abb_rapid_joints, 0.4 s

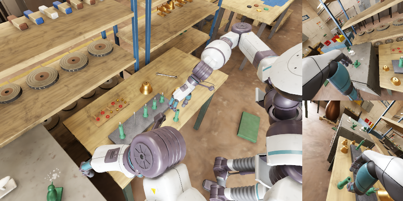R joints 105 70 -87 143 -120 56 -145, 494 -142 138, 0 0 -100, 72 70 0, 40, tips 21 28 153, 34 88 155, 9 89 155. L joints 107 75 -44 123 75 -102 54, 593 399 437, 0 -1 -100, -97 -24 0, 119, tips 21 14 152, 30 -130 154, 6 -130 154. Torso joints 437. Base. Camera 445 544 992, 20 -61 -77, -94 -34 3
T_ROB_R: MoveAbsJ [104.7,70.4,-86.6,143.4,-119.8,56.4,-144.6], vmax, fine, tool0;
T_ROB_R: g_MoveTo 40.3;
T_ROB_R: Set_thumb [21.2,27.6,153.0];
T_ROB_R: Set_index [33.7,88.0,155.0];
T_ROB_R: Set_middle [9.5,88.6,154.7];
T_ROB_L: MoveAbsJ [107.4,74.8,-43.9,123.0,75.2,-102.1,53.7], vmax, fine, tool0;
T_ROB_L: g_MoveTo 119.0;
T_ROB_L: Set_thumb [21.5,13.7,151.9];
T_ROB_L: Set_index [29.9,-129.6,153.6];
T_ROB_L: Set_middle [5.8,-130.1,154.5];
Set_torso [436.8];
Set_base [0.0,0.0,0.0];

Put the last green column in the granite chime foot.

T_ROB_R: MoveAbsJ [102.1,69.6,-89.8,142.1,-125.1,54.3,-143.6], vmax, fine, tool0;
T_ROB_R: g_MoveTo 22.6;
T_ROB_R: Set_thumb [21.3,36.7,153.7];
T_ROB_R: Set_index [33.7,77.4,155.0];
T_ROB_R: Set_middle [9.4,78.5,154.7];
T_ROB_L: MoveAbsJ [107.2,74.9,-44.0,123.1,75.2,-102.0,53.7], vmax, fine, tool0;
